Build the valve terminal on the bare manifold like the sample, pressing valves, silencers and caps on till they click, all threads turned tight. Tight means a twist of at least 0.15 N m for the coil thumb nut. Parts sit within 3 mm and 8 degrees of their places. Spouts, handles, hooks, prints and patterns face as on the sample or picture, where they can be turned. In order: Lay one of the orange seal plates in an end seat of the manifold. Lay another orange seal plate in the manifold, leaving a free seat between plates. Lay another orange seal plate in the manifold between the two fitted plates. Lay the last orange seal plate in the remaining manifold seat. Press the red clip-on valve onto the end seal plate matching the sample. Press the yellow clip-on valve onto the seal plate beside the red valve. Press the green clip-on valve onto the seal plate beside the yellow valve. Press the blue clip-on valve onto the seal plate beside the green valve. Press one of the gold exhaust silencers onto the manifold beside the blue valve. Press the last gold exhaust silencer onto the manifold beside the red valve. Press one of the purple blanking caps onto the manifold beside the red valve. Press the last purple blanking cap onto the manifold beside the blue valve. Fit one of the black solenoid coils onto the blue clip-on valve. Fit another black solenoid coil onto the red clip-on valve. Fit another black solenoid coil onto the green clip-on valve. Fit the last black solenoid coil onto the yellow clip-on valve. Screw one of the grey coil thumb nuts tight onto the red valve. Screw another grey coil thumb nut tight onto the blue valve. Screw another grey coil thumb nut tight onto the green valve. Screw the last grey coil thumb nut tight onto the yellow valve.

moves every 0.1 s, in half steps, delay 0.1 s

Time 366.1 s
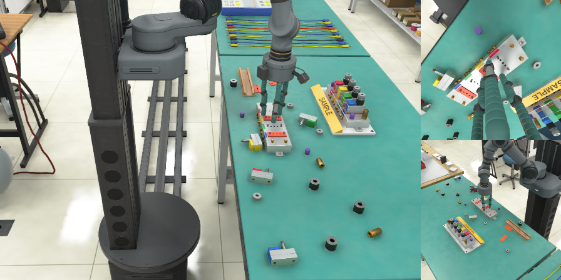C536 R552680536500600500497500600046e533552550

hold
R502482506500492500504
R502464514500482500500
R505464530500460500500
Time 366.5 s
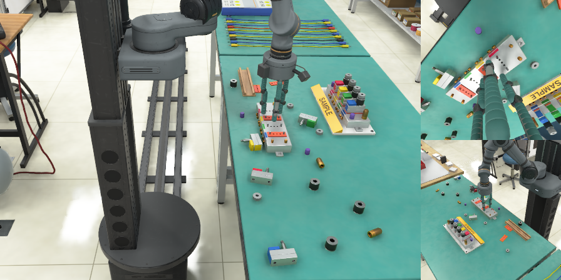C536 R553677536500600499493500600047e532551551

R509476545501438502500
R513486559501422502500
R515492564501414502500
R513496565502412499500
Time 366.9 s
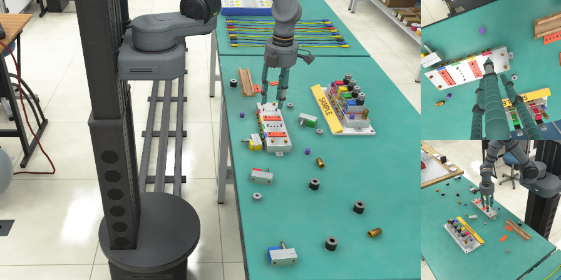C536 R555672547499600499447500585050e530547559

R515498564502410499500
R515502564502410499500
R515502564501412502500
R513502565500412500500
